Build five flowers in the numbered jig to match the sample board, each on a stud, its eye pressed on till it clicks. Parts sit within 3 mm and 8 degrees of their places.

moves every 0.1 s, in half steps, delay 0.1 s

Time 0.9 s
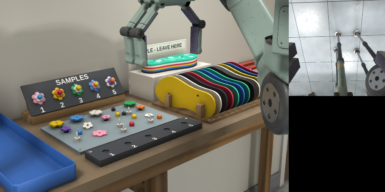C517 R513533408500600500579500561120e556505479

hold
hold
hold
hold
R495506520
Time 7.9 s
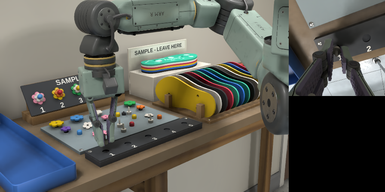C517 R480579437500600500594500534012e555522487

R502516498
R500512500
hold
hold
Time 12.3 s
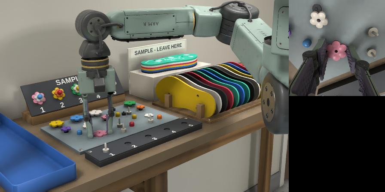C517 R474585465500600500598500521033e560528490

R500486500
R500470498500498500500
R503458484500486500500
R506454466500472500500
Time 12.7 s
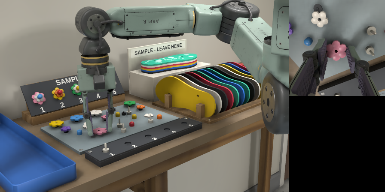C517 R474583465500600500598500521033e561527490

R508464441500464500500
R511476425500462500500
R511488417500462500500
R511496421500462498500
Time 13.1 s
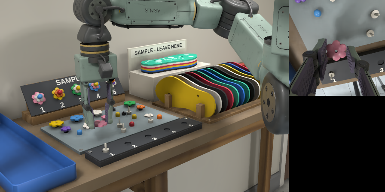C517 R476575454500600500590500543033e558524489

R508504437500466498500
R507506453498470500500
R504504474498482500500
hold
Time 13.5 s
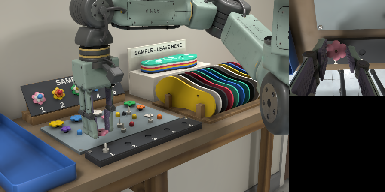C517 R477575440500600501577500563033e553524488

hold
hold
R508502494
R515506485500502500500
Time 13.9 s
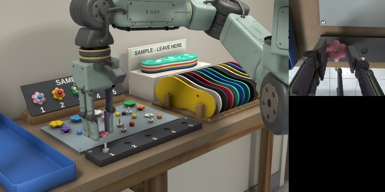C517 R478575439500600500575500566033e553525488

R515510485500504500500
R511512489500504500500
R506514494
R502516498
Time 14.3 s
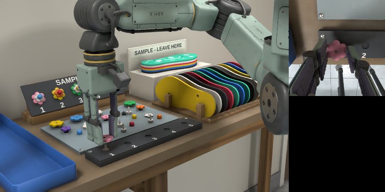C517 R480577437500600500577500564033e554525488

R500522500
R500528500
R500520500
hold
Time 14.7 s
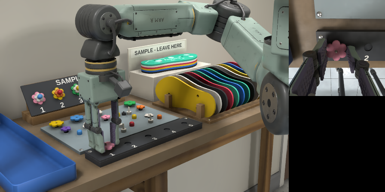C517 R481582436500600500577500564033e554527489

hold
hold
R500500500500502500510
R500500500500502500508
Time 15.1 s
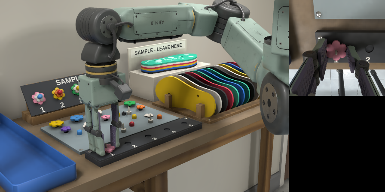C517 R481582436500600500577500564033e554527489

hold
hold
R500492500
R500478500
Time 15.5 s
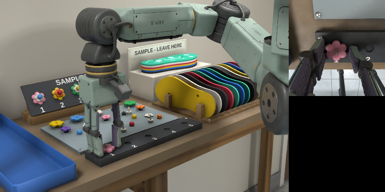C517 R481582436500600500577500563041e554527489

R493472516500504500493
R483480541500510500500
R472488568500516500500
R467494584500520500500
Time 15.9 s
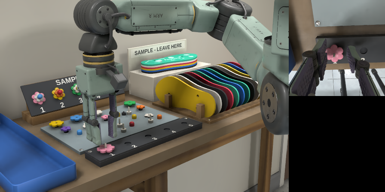C517 R478578442500600500580500560034e555525489

R464498592500522500500
R464500596500524500500
R464502594502524500500
R465504586502522500500
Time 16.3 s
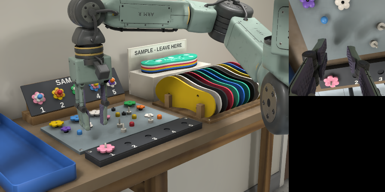C517 R471577461500600499589500546034e556527489

R471506574502518502500
R476508560502514502500
R484506537502508502500
R493504514500504500500
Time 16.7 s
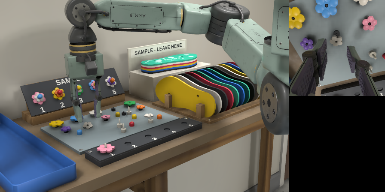C517 R465579475500600500594500535034e554528489

hold
R500500500
hold
R500510500
R500528498
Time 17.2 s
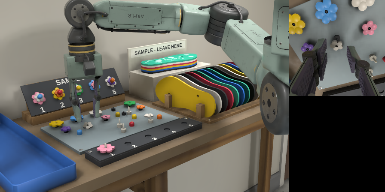C517 R465579476500600500594500534034e554528489

R500536498
R500530500
R502516500
R502506500
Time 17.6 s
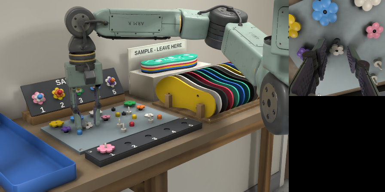C517 R465585476500600500594500534034e554531490

R500502500
hold
R500500500500500500483
hold
hold
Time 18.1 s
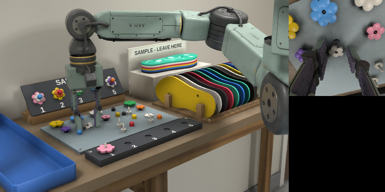C517 R465585476500600500594500534033e554532490

hold
hold
hold
R500500500500500500493
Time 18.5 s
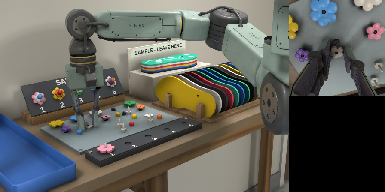C517 R465585476500600500594500534022e554532490

R500500500500500500504
R500494500
R500480500
R506476494
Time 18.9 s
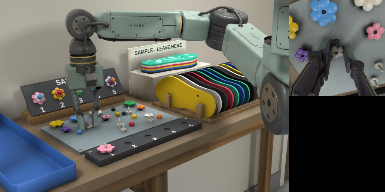C517 R465585476500600500594500534021e554531490

R519486483
R527498476
R525504478
R515508485500500500500
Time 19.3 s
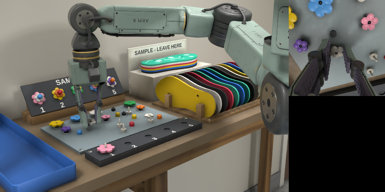C517 R468582473500600500594500534021e557530490

R506514496
R500516502
R500514504
R500508502500500500512
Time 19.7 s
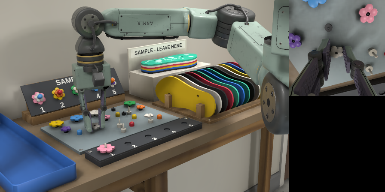C517 R470584471500600500594500534021e558530490

hold
hold
hold
hold
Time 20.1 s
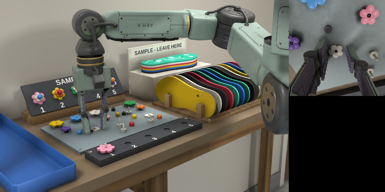C517 R470585472500600500594500534034e558531491

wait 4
R498500498500500500490
R498500498500500500490
R500500500500500500484
hold
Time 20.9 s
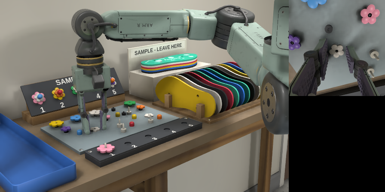C517 R470585471500600500594500534027e558531491

R500500500
hold
R500498500500500500493
R500486500500500500504
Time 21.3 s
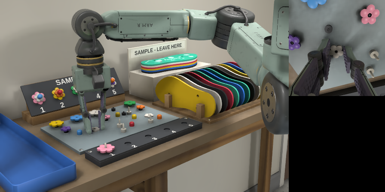C517 R470585472500600500594500534022e558531491

R502472496
R506458476
R513454451500498500500
R523460420e501464490
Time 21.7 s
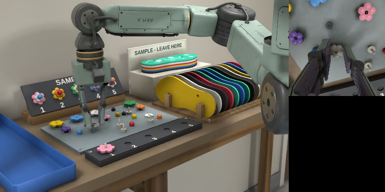C517 R471581470500600500594500534022e558529490

R528474402500496498500
R531488394
R528498402498498500500
R523504418498498500500
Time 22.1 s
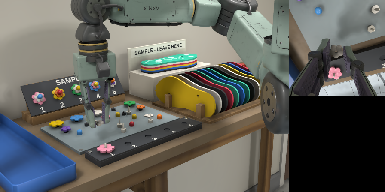C517 R476574452500600501593499536022e558522488

R516506443
R508506469
hold
hold
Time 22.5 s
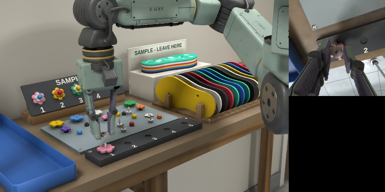C517 R479575439500600501593500537022e555520487

R500500500
R500500498500502500500
R504502494500512500500
R505504488500524500500
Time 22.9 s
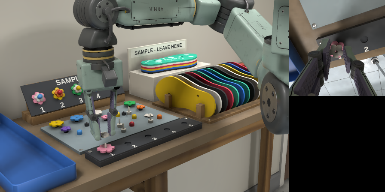C517 R480575438500600500593500536022e555521487

R505510488500532500500
R505514492500532500500e500506502
R502514496498520500500e497524508
R500514498e495530510
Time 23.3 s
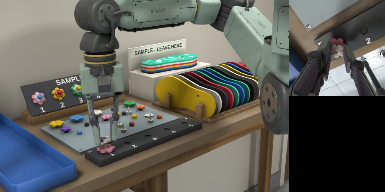C517 R481578436500600500599500515022e555519487

R500516500500502500500e494522506
R500520500
R500514500
hold
